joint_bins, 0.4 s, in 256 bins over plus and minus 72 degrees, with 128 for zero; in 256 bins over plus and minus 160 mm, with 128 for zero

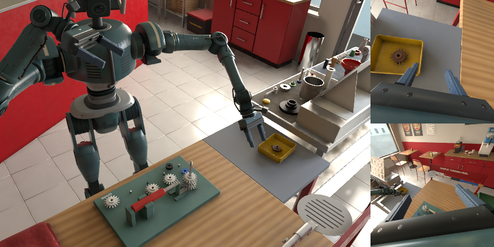R joints 90 40 -35 120 -103 83 26, 438 -87 587, 69 62 -37, 70 -70 14, 110. L joints 64 81 -93 89 -118 27 36, 498 528 85, 61 9 -79, 14 -99 0, 67. Torso joints 450. Base. Camera 1228 -327 977, -67 43 -61, 50 86 5

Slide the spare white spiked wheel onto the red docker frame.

127 128 128 129 128 128 128 255 127 125 126 157 94 139 157 155 130 128 128 128
